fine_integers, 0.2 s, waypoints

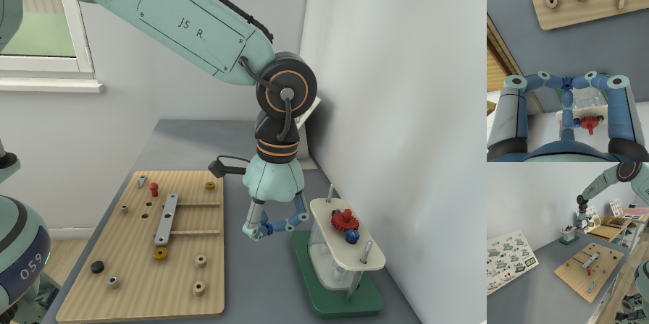R 585 -87 164, 0 0 -100, 66 76 0, 17, tips 0 -18 132, 14 8 132, -14 7 132. Base. Camera 501 -421 492, 9 86 -49, 100 -8 4
58547,-8695,16449,10985,29431,54,1711,0,-1760,13213,1424,792,13238,-1392,741,13241,0,0,0

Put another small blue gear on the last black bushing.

63140,-9370,18049,11103,29330,71,229,0,-1055,12792,422,195,12537,-397,243,12601,48,-10,0
